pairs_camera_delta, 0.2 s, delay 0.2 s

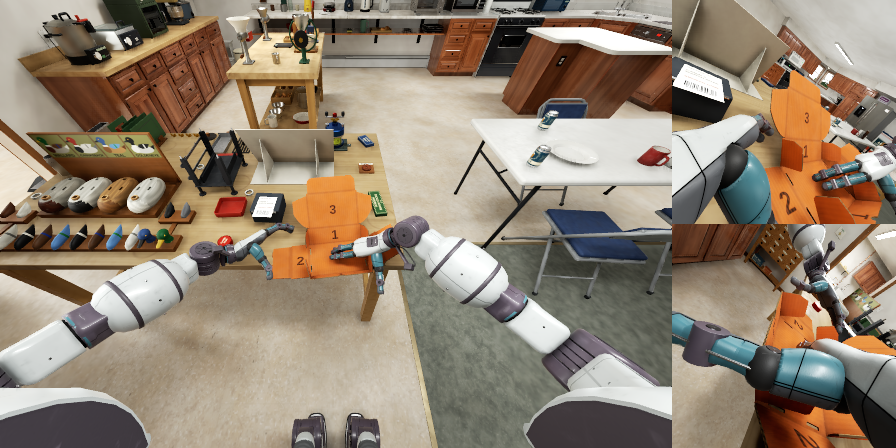R 103 132 851, -1 45 89, -100 -7 3, 119, tips 154 11 55, 33 175 123, 6 172 140. L -181 102 804, 89 42 19, -22 75 -62, 119, tips 21 45 130, 30 -160 131, 6 -160 131. Base. Head 0 50. Camera 1534, 0 -64 -76

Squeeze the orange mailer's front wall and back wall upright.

R: position x=+3 y=+9 z=+8 rotation rx=-1.4 ry=+3.3 rz=-3.0 thumb thumb_x=+0 thumb_y=+0 thumb_z=+0 index index_x=+0 index_y=+1 index_z=-1 middle middle_x=+4 middle_y=-18 middle_z=+11 | L: position x=+28 y=+5 z=+19 rotation rx=+0.0 ry=-3.2 rz=-3.8 thumb thumb_x=+0 thumb_y=+0 thumb_z=+0 index index_x=+0 index_y=+0 index_z=+0 middle middle_x=+0 middle_y=+0 middle_z=+0 | base forward=+0 left=+0 turn_left=+0.0
